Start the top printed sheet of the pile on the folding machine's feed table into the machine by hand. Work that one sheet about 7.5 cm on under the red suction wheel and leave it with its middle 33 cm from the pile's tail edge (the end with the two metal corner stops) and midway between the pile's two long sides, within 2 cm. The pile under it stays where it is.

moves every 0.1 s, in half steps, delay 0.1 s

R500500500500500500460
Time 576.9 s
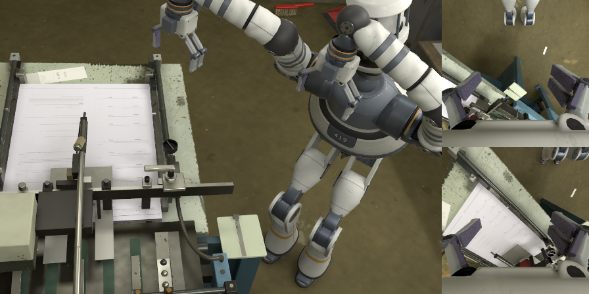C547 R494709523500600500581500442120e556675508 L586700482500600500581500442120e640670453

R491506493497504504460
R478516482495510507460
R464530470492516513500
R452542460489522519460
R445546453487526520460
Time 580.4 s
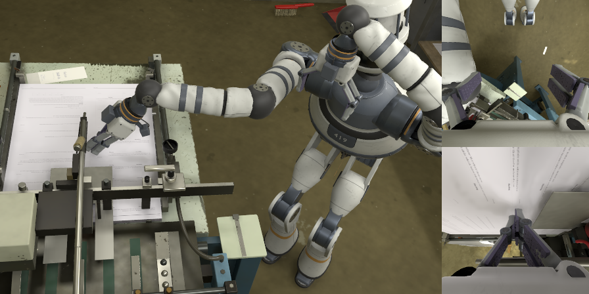C547 R446755479439579490517500401000e548712491 L586700482500600500581500442120e640670453

R502510500
R502510500
R500510500
R500508500
R500500500
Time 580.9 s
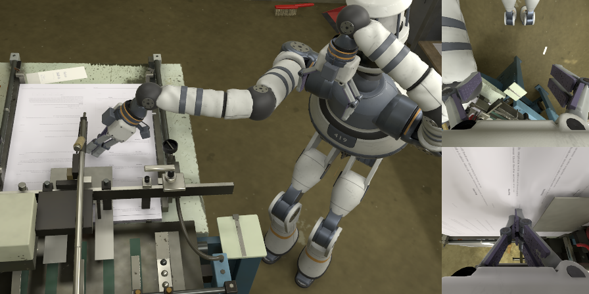C547 R446757479439579489517500401000e549713491 L586700482500600500581500442120e640670453

hold
hold
hold
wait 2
R500494500
R498488498
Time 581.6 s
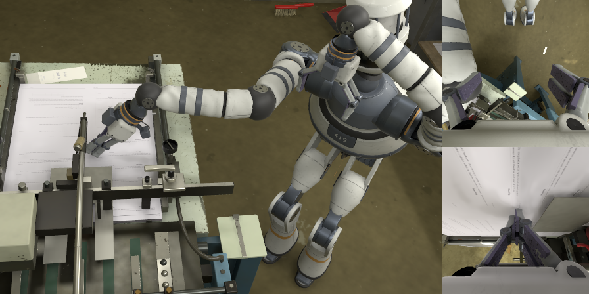C547 R446757479439579490517500401000e549713491 L586700482500600500581500442120e640670453

R489486494
R481492489
R485502492
R495510495
R500510500
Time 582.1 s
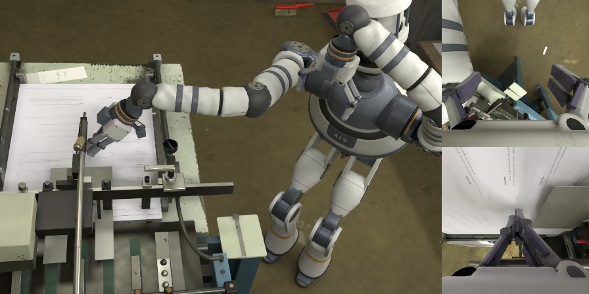C547 R444756478440579490516500401000e546713492 L586700482500600500581500442120e640670453

R500510500
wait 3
R500500500
R500504500
R500506500
R500510500
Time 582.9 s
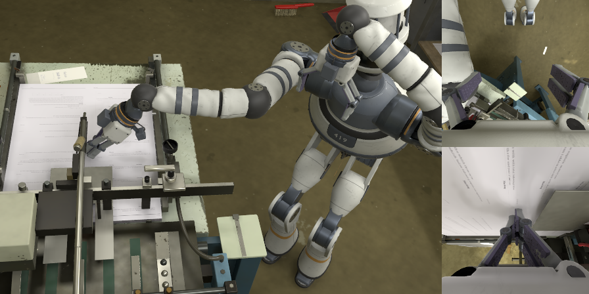C547 R444757478439579490517500401000e546713492 L586700482500600500581500442120e640670453

hold
R502510498
R504510499
R507510497
R509510497
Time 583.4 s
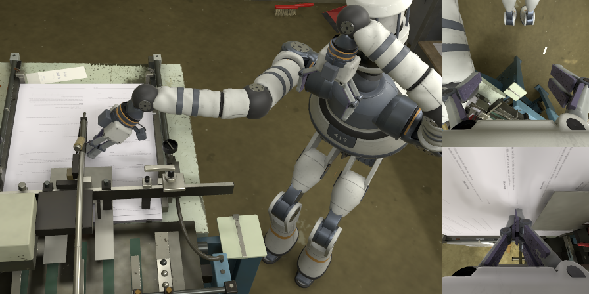C547 R444757478439578489516500401000e547713492 L586700482500600500581500442120e640670453

hold
R505508495
R503508494
R501508494
R501510494
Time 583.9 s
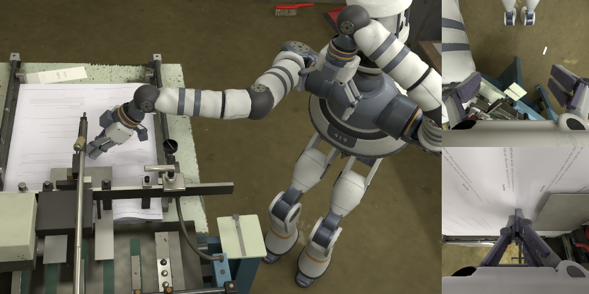C547 R445757477439578490516500401000e547713491 L586700482500600500581500442120e640670453

R503508492
hold
R501510492
hold
R499508496
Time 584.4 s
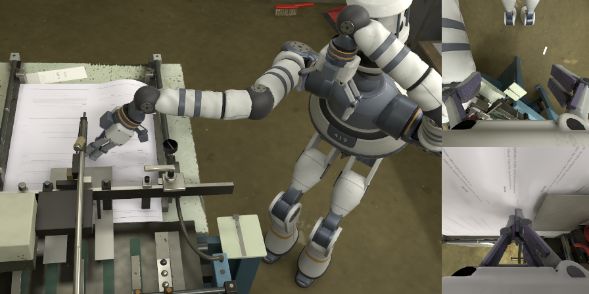C547 R445757476439578490516500401000e547713491 L586700482500600500581500442120e640670453

R497508495
R493508495
R491510495
R490508496
hold
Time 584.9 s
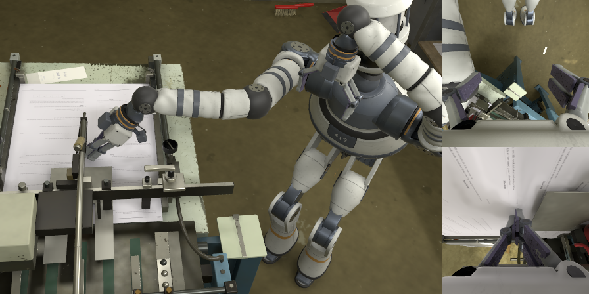C547 R444757475439579490517500401000e546714492 L586700482500600500581500442120e640670453

R496510497
hold
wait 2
Re497486504
Re497470508
Re494466511 Le500498502
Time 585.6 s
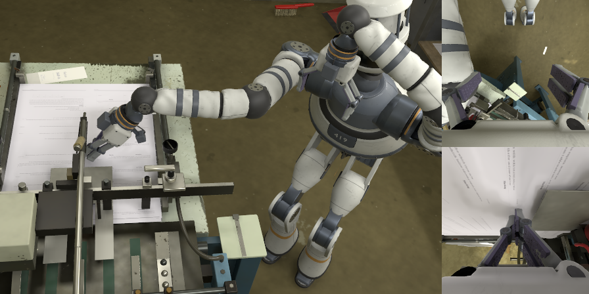C547 R444757475439579490517500401000e545711493 L586700482500600500581500442120e640670453

R498506498
R498498498
R510494502500492498500
R529492509502478498500e522456501
R548494514502468498500
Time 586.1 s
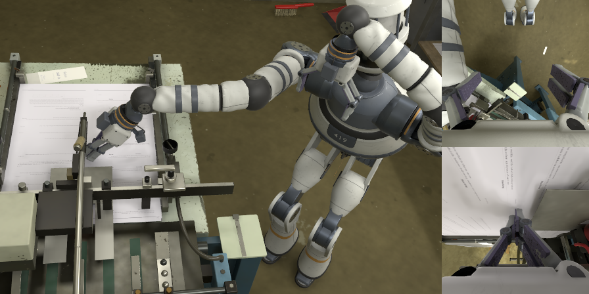C547 R445757475440579488520500402000e547704494 L586700482500600500581500442120e641670453

R557496513502462498500
R557498511503462496500
R558498507503462496500
R556498494503462496500
R550500477503460494500
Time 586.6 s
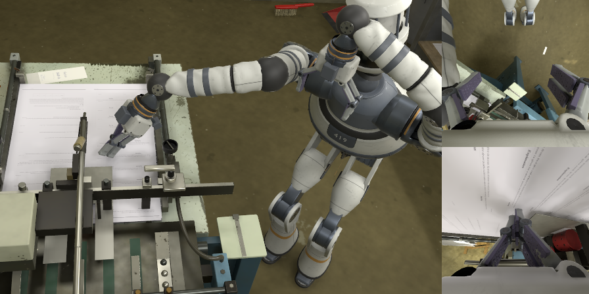C547 R459756478447580471550501413000e554690497 L586700482500600500581500442120e640670453

R538500461505460495500e501490506
R526502451503462494500e491502503
R519502444503462496500
R511502443503462496500
R509504443503460496500
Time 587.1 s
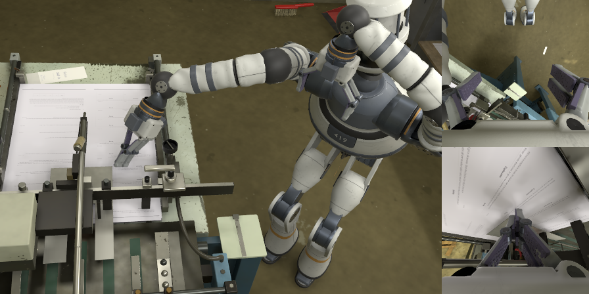C547 R467756467462582458576502435000e552689498 L586700482500600500581500442120e641670453

R507502442501460496500
R508502449500466498500
R506500460500472498500
R504504474500482498500
R500506488498492500500
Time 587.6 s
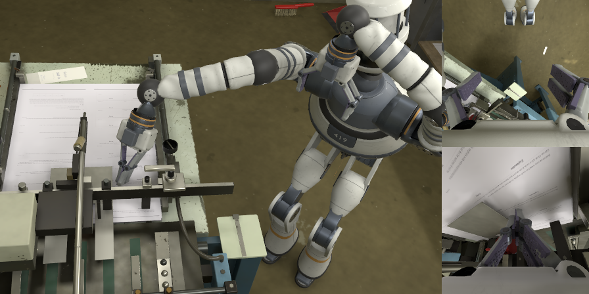C547 R468756455478584451591501460000e545693500 L586700482500600500581500442120e641670453

R500510498
R500510500
R500508500
hold
hold
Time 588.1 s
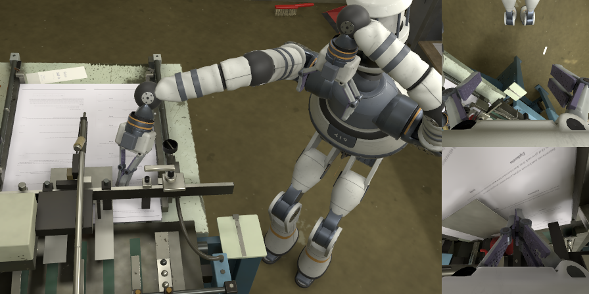C547 R468757454478584450592500461000e544694500 L586700482500600500581500442120e641670453

hold
hold
R498508500
R496508499
hold
R494508499
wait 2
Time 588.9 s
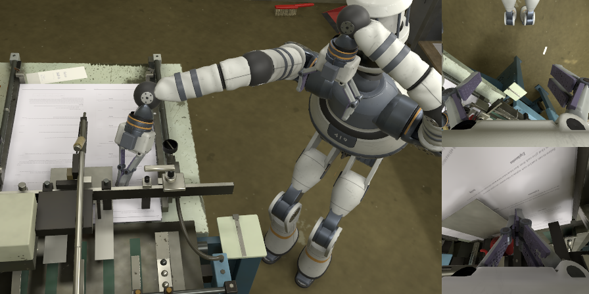C547 R468757454479584450592500461000e543694501 L586700482500600500581500442120e641670453

R496508499
R496508497
hold
R499508496
R499508494
hold
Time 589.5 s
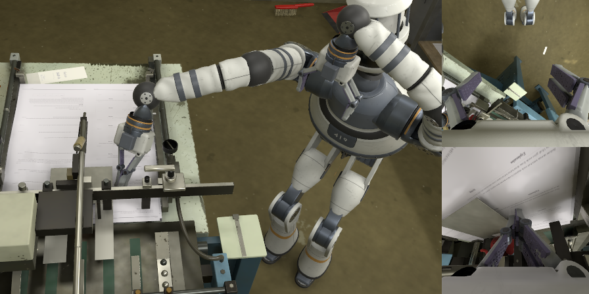C547 R468757453479584450592500461000e543695500 L586700482500600500581500442120e641670453

R501508494
R501508494
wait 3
R501508496
R503508496
R507508497
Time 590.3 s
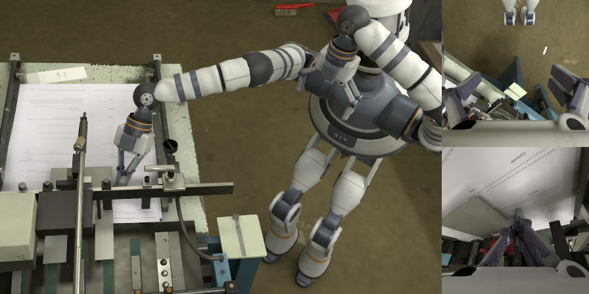C547 R468757453478584450592501461000e543695500 L586700482500600500581500442120e641670453

R509508497
R510508498
hold
hold
hold
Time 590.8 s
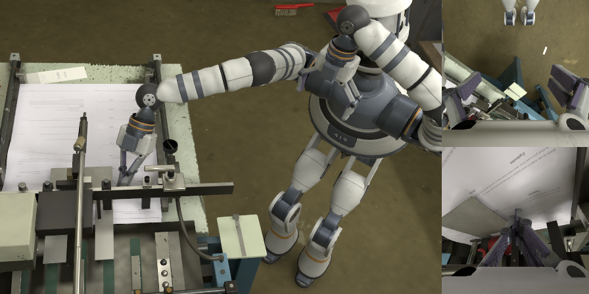C547 R469757453478584450592501461000e545694500 L586700482500600500581500442120e641670453

R501508496
hold
hold
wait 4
R500500498
R500494498
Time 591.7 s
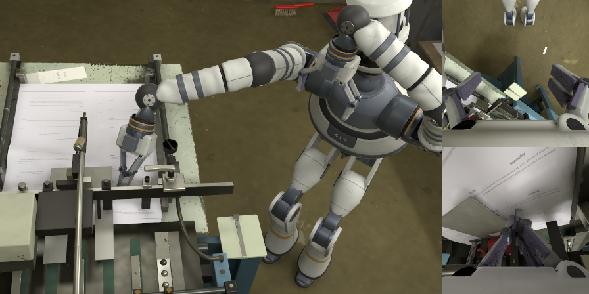C547 R469757452478584450592501461000e545694500 L586700482500600500581500442120e641670453

R500492498
hold
hold
hold
R500498500
R500494502
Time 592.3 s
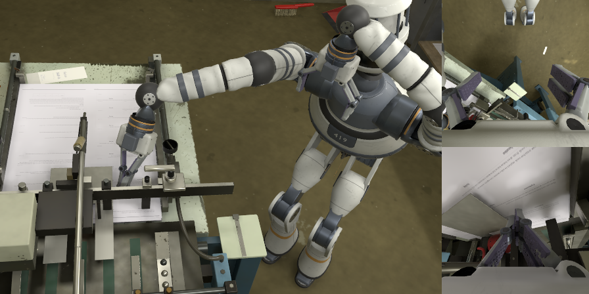C547 R469756452479584450592500461000e545693500 L586700482500600500581500442120e641670453

R496494510
R494496515
R494502513
R497508506
R500512500
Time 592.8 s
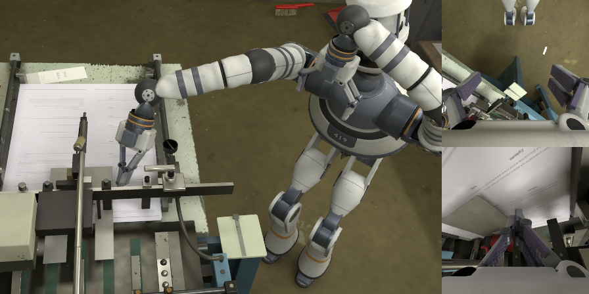C547 R468756454479584450592500461000e544693501 L586700482500600500581500442120e641670453

R500510500
R500506500
hold
hold
hold
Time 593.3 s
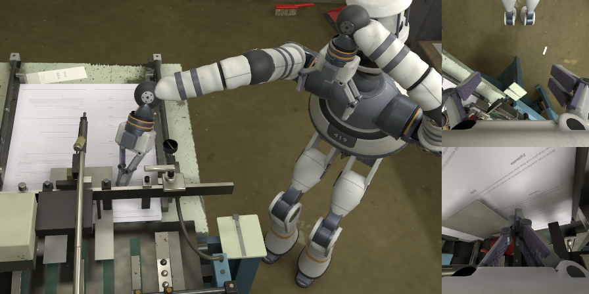C547 R468757454479584450592500461000e544693501 L586700482500600500581500442120e641670453

R502502500
R502506500
R500508500
R496510499
R494510499
hold
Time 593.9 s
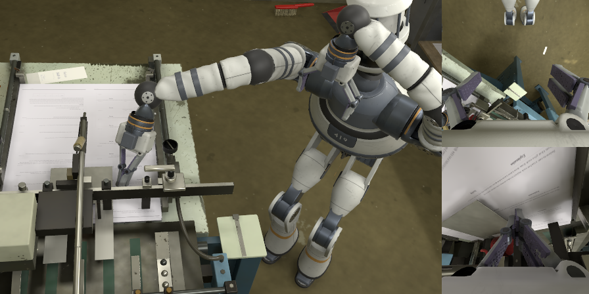C547 R468757454479584450592500461000e544693501 L586700482500600500581500442120e641670453

R494508499
hold
R496510497
hold
R499508496
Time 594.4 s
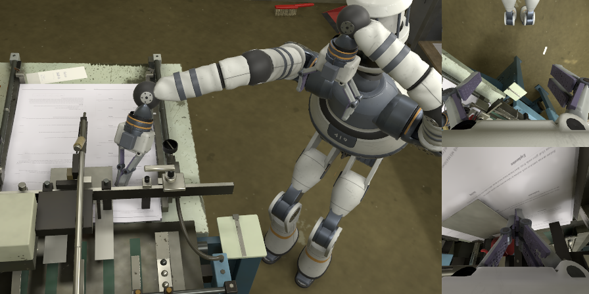C547 R468757454479584450592500461000e543694501 L586700482500600500581500442120e641670453

hold
R499508494
R501510494
R501510494
R501508494
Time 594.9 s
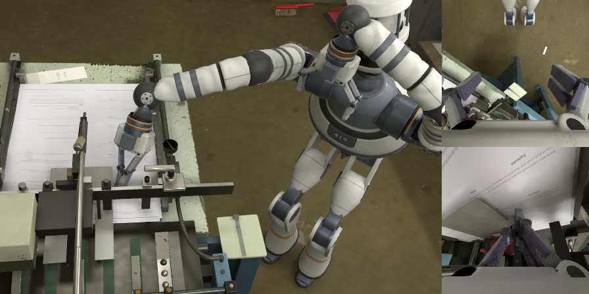C547 R468757453478584450592501461000e543694501 L586700482500600500581500442120e641670453

hold
hold
hold
R503508496
R505510497
R509510497
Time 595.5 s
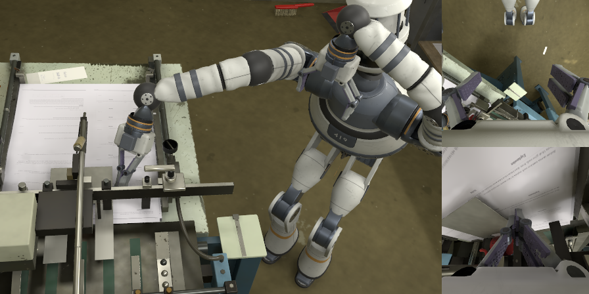C547 R468757453478584450592501461000e544694500 L586700482500600500581500442120e641670453

R510508498
hold
R504510499
hold
R501508496
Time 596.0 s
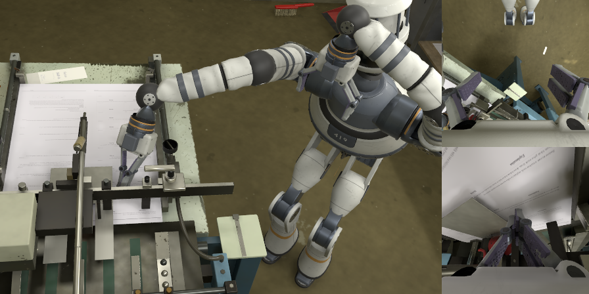C547 R469757453478584450592501461000e545693500 L586700482500600500581500442120e641670453

hold
hold
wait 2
R500500498
R500494498
R500492498
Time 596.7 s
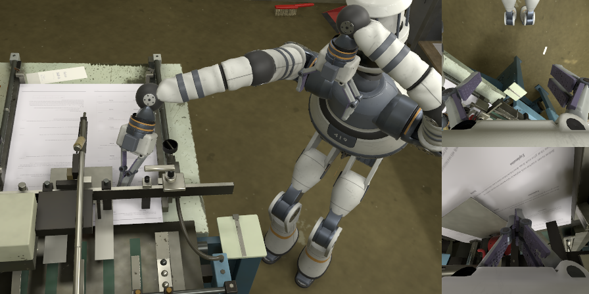C547 R469757452479584450592500461000e545693500 L586700482500600500581500442120e641670453

hold
hold
hold
hold
R500498500
R498494502
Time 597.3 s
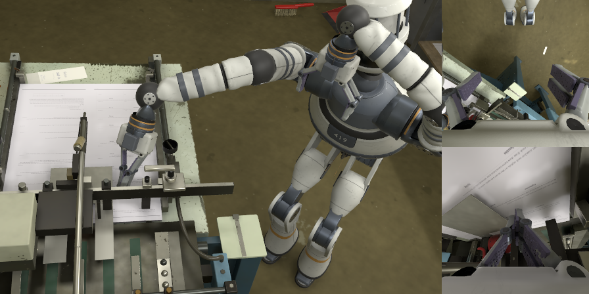C547 R470756452479584450592500461000e545693500 L586700482500600500581500442120e641670453

R495494507
R494496513
R496502510
R499508504
R500512500
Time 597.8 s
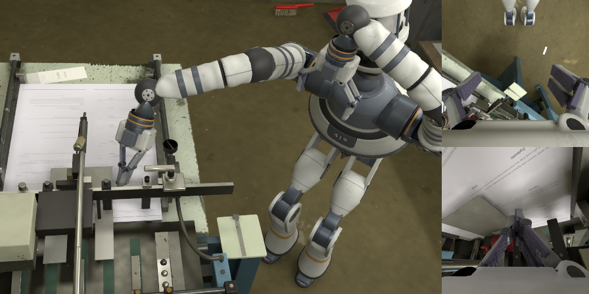C547 R469756454479584450592500461000e544692501 L586700482500600500581500442120e641670453

R500512500
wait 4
R500502500
R500504500
R498508500
R494510499
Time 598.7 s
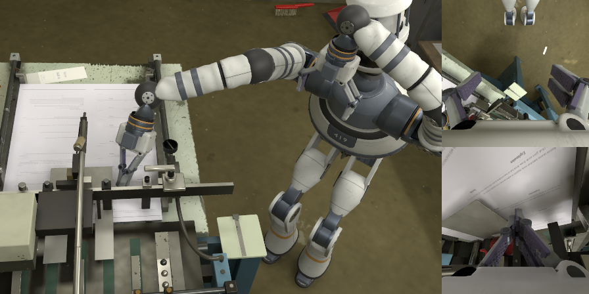C547 R469757454478584450592500461000e544693501 L586700482500600500581500442120e641670453

R494510499
R492510499
hold
R494508499
hold
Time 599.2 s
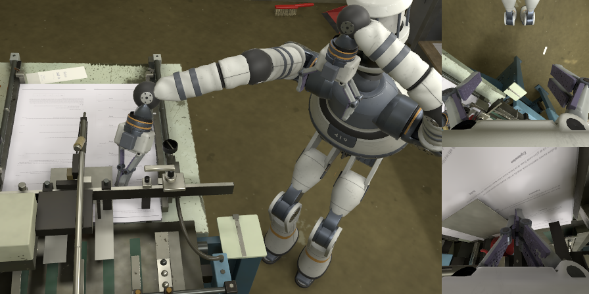C547 R468757454479584450592500461000e543693501 L586700482500600500581500442120e641670453

hold
R498510498
R499508496
R499508494
R499510494
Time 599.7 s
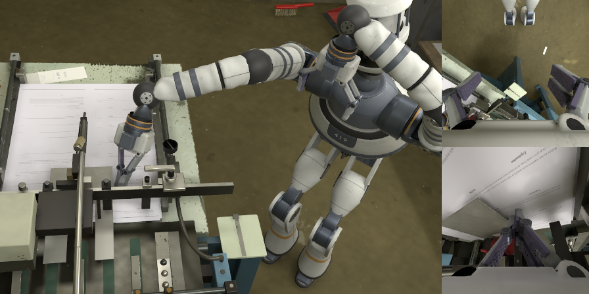C547 R468757453479584450592500461000e543694501 L586700482500600500581500442120e641670453

R501510494
hold
hold
R501508496
hold
